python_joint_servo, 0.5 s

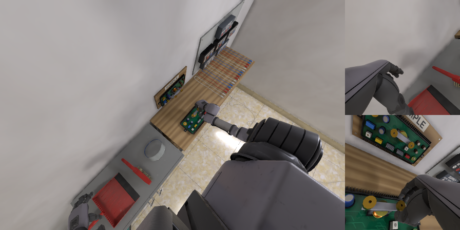R joints -25 27 84 -1 -29 44, 301 -492 901, -1 -1 -100, 90 -43 -1, 30, tips 15 24 125, 22 69 125, 5 69 125, -11 40 66, -27 38 59. L joints -36 46 131 16 -51 25, 345 373 1114, 6 7 -100, -98 17 -4, 96, tips 15 12 123, 26 -105 124, 5 -106 125, -16 -106 122, -40 -102 103. Torso joints 718. Base. Camera 197 -42 1805, 24 -27 -93, -75 -66 0
right.servo_j([-0.437, 0.464, 1.471, -0.023, -0.501, 0.773])
right.gripper.move(0.030)
right.move_thumb(0.015, 0.024, 0.125)
right.move_index(0.022, 0.069, 0.125)
right.move_middle(0.005, 0.069, 0.125)
right.move_ring(-0.011, 0.040, 0.066)
right.move_little(-0.027, 0.038, 0.059)
left.servo_j([-0.620, 0.804, 2.290, 0.283, -0.887, 0.436])
left.gripper.move(0.096)
left.move_thumb(0.015, 0.012, 0.123)
left.move_index(0.026, -0.105, 0.124)
left.move_middle(0.005, -0.106, 0.125)
left.move_ring(-0.016, -0.106, 0.122)
left.move_little(-0.040, -0.102, 0.103)
torso.move(0.718)
base.move(0.000, 0.000, 0.000)

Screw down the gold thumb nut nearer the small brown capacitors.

right.servo_j([-0.420, 0.682, 1.480, 1.112, -0.499, -0.617])
right.move_thumb(0.015, 0.024, 0.124)
right.move_middle(0.005, 0.069, 0.126)
right.move_ring(-0.012, 0.040, 0.065)
left.servo_j([-0.619, 0.801, 2.290, 0.282, -0.888, 0.434])
